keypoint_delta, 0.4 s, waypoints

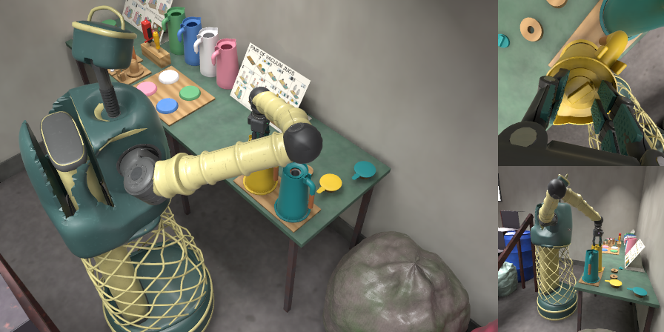R 27 1397 1372, 0 100 1, -37 1 -93, 44. Base. Camera 1665, -1 75 66, 100 1 0

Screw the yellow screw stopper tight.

R499500501447501498553500503 B500500500
